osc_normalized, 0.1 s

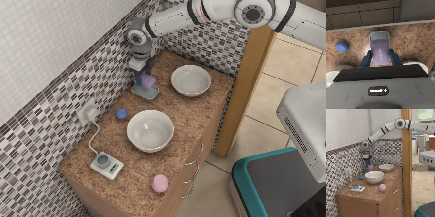R 434 616 83, 0 0 -100, 71 -71 0, 52. Camera -324 724 902, 58 -14 -80, -24 -97 0

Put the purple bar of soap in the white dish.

[0.006, 0.002, 0.007, 0.000, 0.000, 0.000, 0.18]
